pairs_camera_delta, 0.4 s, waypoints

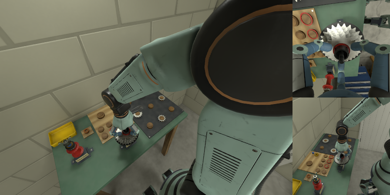R -100 167 561, 0 70 72, 5 71 -70, 48, tips 0 -31 134, 28 16 135, -28 16 136. Base. Camera 645, 0 -70 -71

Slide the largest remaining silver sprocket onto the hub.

position x=+5 y=-42 z=+11 rotation rx=+0.0 ry=+1.0 rz=+1.1 grip=+30 thumb thumb_x=+0 thumb_y=-15 thumb_z=+13 index index_x=+13 index_y=+7 index_z=+11 middle middle_x=-12 middle_y=+7 middle_z=+11
